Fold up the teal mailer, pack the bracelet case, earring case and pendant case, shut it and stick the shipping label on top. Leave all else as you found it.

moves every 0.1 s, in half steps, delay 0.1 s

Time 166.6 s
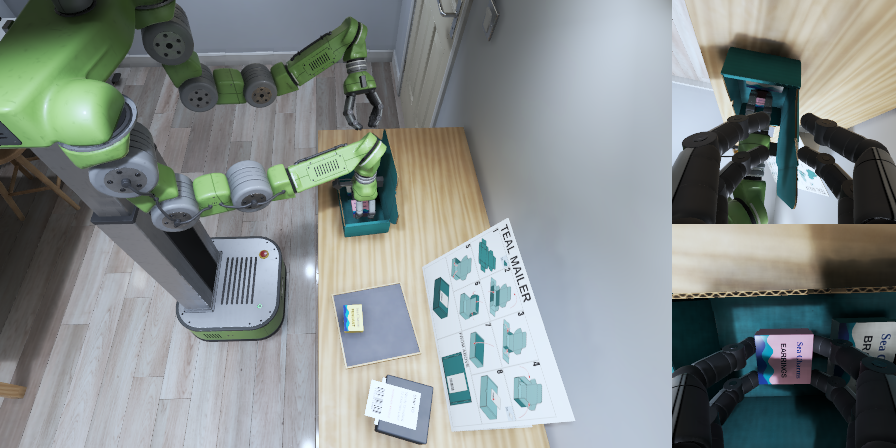C559 R521744408500600500488500599046t518470646i518531646m482531646r482469646e449682382 L524708460517571432596505529028t518522646i518478646m482478646r482522647e443687478

R499510498
R499504498
hold
hold
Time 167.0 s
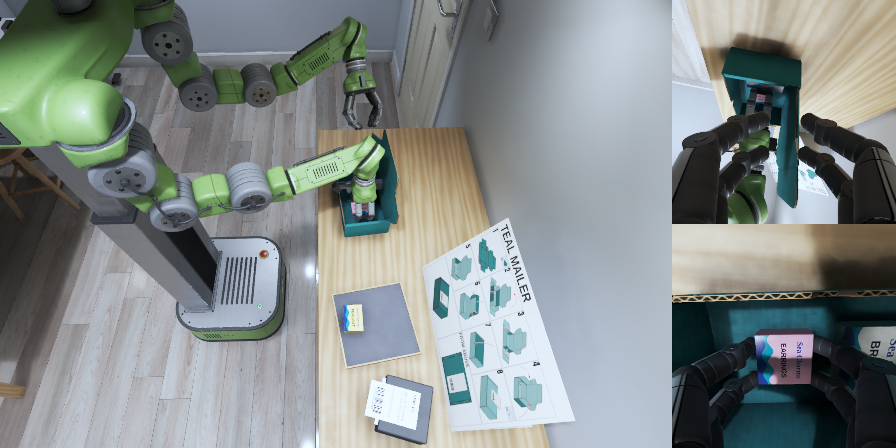C559 R521747408500600500488500599046t518470646i518531646m482531646r482469646e448683382 L524708460517571432596505529028t518522646i518478646m482478646r482522647e443687478

hold
hold
R499498496
hold
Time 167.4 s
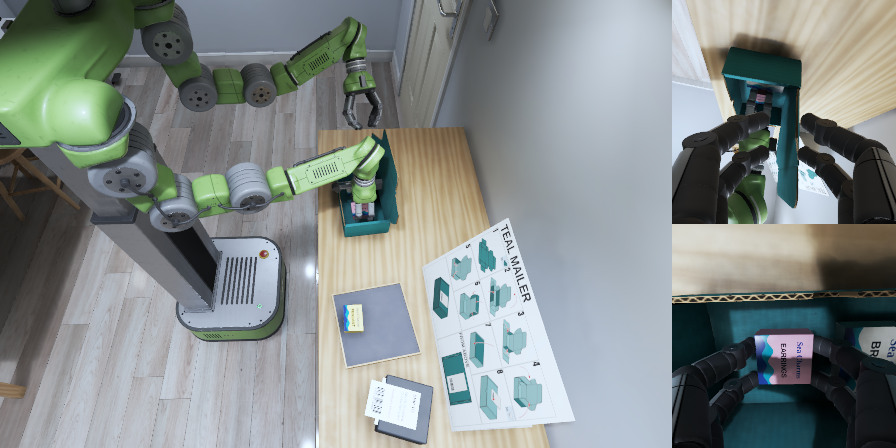C559 R521747408500600500488500599046t518470646i518531646m482531646r482469646e448683382 L524707460517571432596505529028t518522646i518478646m482478646r482522647e443687478

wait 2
Rt500507498i500490498m500490498r500510498
Rt500501500i500499500m500499500r500501500
Rt500499500i500501500m500501500r500499500
Rt500498500i500501500m500501500r500499500
Rt500498500i500502500m500502500r500498500
Rt500498500i500502500m500502500r500498500
Rt500492500i500509500m500509500r500491500
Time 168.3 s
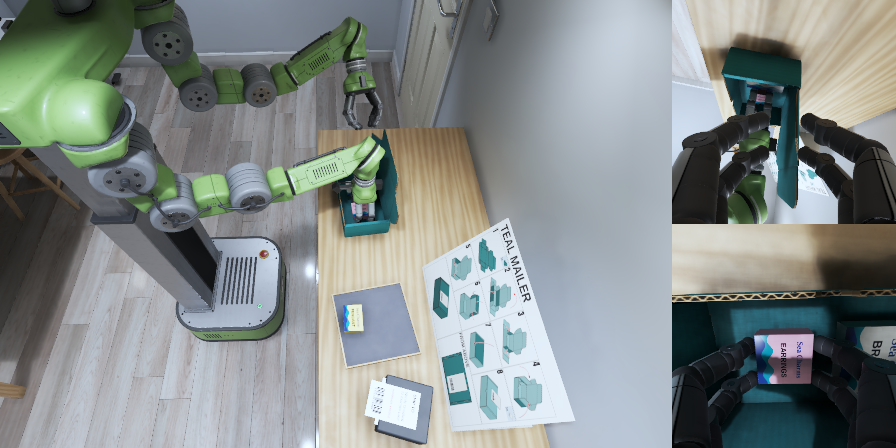C559 R521747408500600500488500599051t518467647i518534646m482533646r482467646e448683381 L524707460517571432596505529028t518522646i518478646m482478646r482522647e443687478

Rt500487500i500513500m500513500r500486500
Rt500485500i500514500m500514500r500485500
Rm500510500
hold
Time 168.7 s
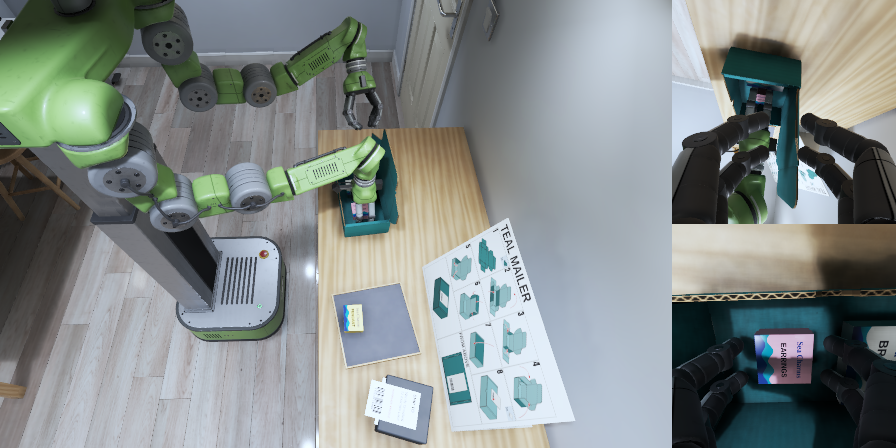C559 R521747408500600500488500599074t518455647i518545647m482544646r482455647e448683381 L524707460517571432596505529028t518522646i518478646m482478646r482522647e443687478

hold
hold
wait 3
R497474497
R495432498
